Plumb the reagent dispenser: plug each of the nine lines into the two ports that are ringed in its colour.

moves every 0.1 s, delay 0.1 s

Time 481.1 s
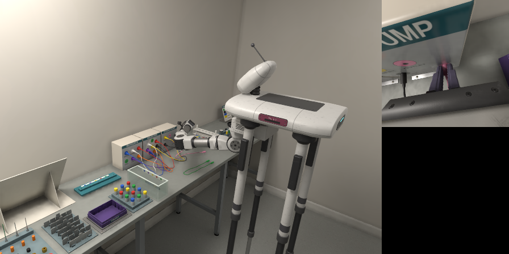C521 R476721766449577539560500580011e494674655

hold
hold
hold
R500500500
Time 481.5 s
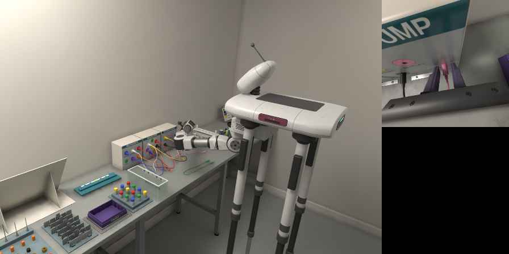C521 R476721766449577539561500579026e494675654

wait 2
R503496497500500500503
R507491494500499500500
R513485490499497499500
R517483487498494498500
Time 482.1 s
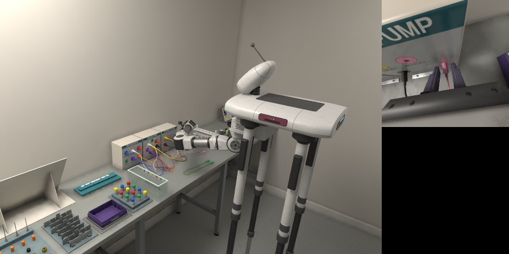C521 R478718765449577539560500580029e493673654

R519485488497485495500e506496515
R520489490495474491500e514498528
R520494494494464487500e522499539
R519498495494459485500e524491542
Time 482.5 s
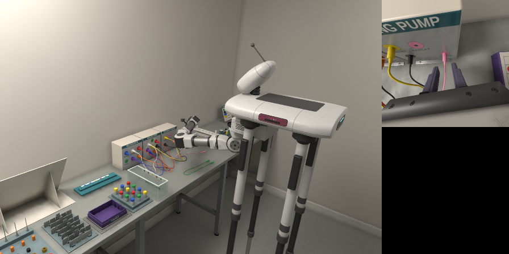C521 R487712761449583522537499593029e497672663

R519501495496457484500e522486537
R519500495499456484500e516478527
R519500496502455484500e511474520
R519499496504454487500e506474511
